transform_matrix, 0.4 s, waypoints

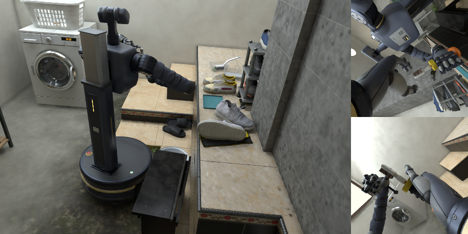R 429 84 854, 2 99 12, 99 -3 12, 0, tips 67 96 77, 21 47 90, 5 41 84, -11 40 79, -29 45 72. L 442 106 955, 16 -99 -2, 99 16 -2, 50, tips 15 -14 124, 23 -79 125, 6 -79 125, -10 -40 66, -22 -39 60. Base. Camera -1162 -1017 1564, 77 36 -53, 46 -89 6
right matrix: -0.125 0.992 0.018 0.429 -0.113 -0.032 0.993 0.084 0.986 0.122 0.116 0.854; gripper: 0.000; thumb: 0.067 0.096 0.077; index: 0.021 0.047 0.090; middle: 0.005 0.041 0.084; ring: -0.011 0.040 0.079; little: -0.029 0.045 0.072
left matrix: -0.027 0.987 0.156 0.442 0.014 0.156 -0.988 0.106 -1.000 -0.024 -0.019 0.955; gripper: 0.050; thumb: 0.015 -0.014 0.124; index: 0.023 -0.079 0.125; middle: 0.006 -0.079 0.125; ring: -0.010 -0.040 0.066; little: -0.022 -0.039 0.060
base: 0.000 0.000 0.000

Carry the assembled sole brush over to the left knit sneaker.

right matrix: -0.125 0.992 0.018 0.429 -0.111 -0.032 0.993 0.084 0.986 0.122 0.114 0.854; thumb: 0.064 0.095 0.080; index: 0.022 0.046 0.085; middle: 0.005 0.041 0.078; ring: -0.011 0.040 0.075; little: -0.029 0.046 0.071
left matrix: -0.027 0.987 0.156 0.442 0.015 0.156 -0.988 0.106 -1.000 -0.024 -0.019 0.955; thumb: 0.015 -0.015 0.124; little: -0.021 -0.039 0.059
base: 0.000 0.000 0.030
